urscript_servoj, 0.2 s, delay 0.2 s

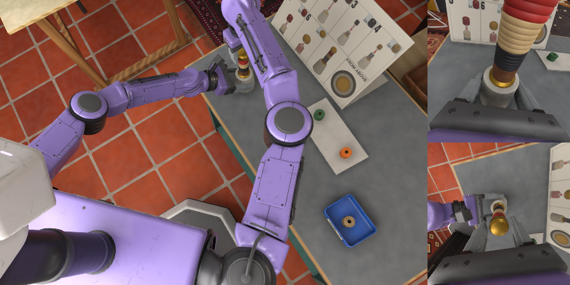R joints 86 9 89 44 -59 -104 -157, 651 -100 198, 0 0 -100, 70 -72 0, 50. L joints 67 2 66 43 30 -12 63, 653 -102 45, 49 -73 -47, -83 -56 0, 67. Torso joints 755. Base. Camera 131 -242 1070, 25 17 -95, 25 -96 -11
servoj([1.5049, 0.1638, 1.5501, 0.7659, -1.0212, -1.8219, -2.7395]) # right
rq_move(119) # right
servoj([1.1712, 0.0338, 1.1536, 0.7454, 0.5171, -0.2158, 1.0918]) # left
rq_move(73) # left
set_torso([0.755])
set_base([0.000, 0.000, 0.0000])

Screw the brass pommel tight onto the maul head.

servoj([1.5086, 0.1625, 1.5408, 0.7623, -1.0143, -1.8172, -2.6699]) # right
rq_move(254) # right
servoj([1.1700, 0.0324, 1.1542, 0.7424, 0.5174, -0.2176, 1.0918]) # left
rq_move(101) # left
set_base([0.000, 0.000, -0.0003])
